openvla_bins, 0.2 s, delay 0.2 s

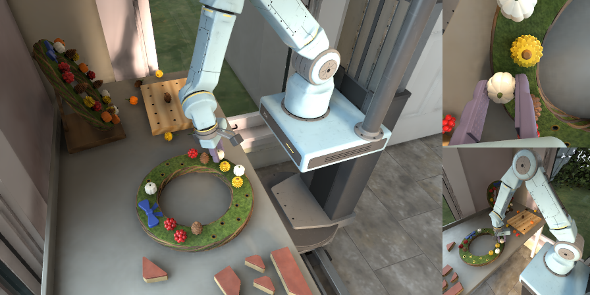R -13 27 937, 24 76 61, -35 65 -67, 29. Base. Camera 724, 0 -72 -69

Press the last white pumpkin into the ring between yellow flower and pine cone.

128 131 131 128 128 128 0 128 128 128
